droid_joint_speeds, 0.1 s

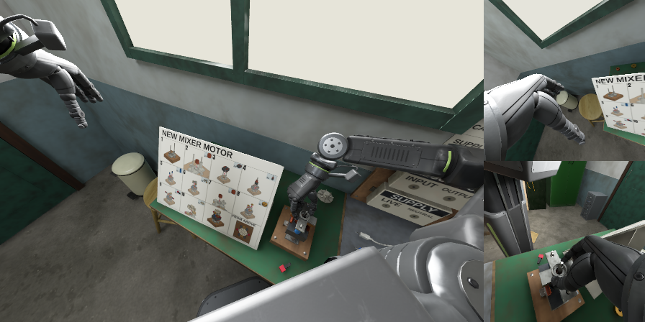R joints 95 86 -112 129 122 -71 -44, 256 -248 947, -47 -4 -88, 6 99 -8, 19, tips 14 16 104, 13 58 105, 5 38 54, -8 36 48, -19 35 44. L joints 149 44 -124 109 100 -68 58, 499 177 1219, 0 0 -100, -100 0 0, 81, tips 13 10 103, 18 -89 104, 3 -90 105, -11 -90 102, -24 -88 86. Torso joints 723. Base. Camera 127 -25 1391, 63 -20 -75, -31 -95 0

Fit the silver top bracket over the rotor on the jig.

[0.00, 0.00, 0.00, 0.00, 0.00, 0.00, 0.00, 0.74, -0.007, -0.018, 0.001, 0.003, 0.012, 0.002, 0.000, 0.000, 0.000, 0.000, 0.000, 0.000, 0.000, 0.000, 0.000, 0.00, 0.00, 0.00, 0.00, 0.00, 0.00, 0.00, 0.00, 0.000, 0.000, 0.000, 0.000, 0.000, 0.000, 0.000, 0.000, 0.000, 0.000, 0.000, 0.000, 0.000, 0.000, 0.000, 0.000, 0.000, 0.000, 0.00]
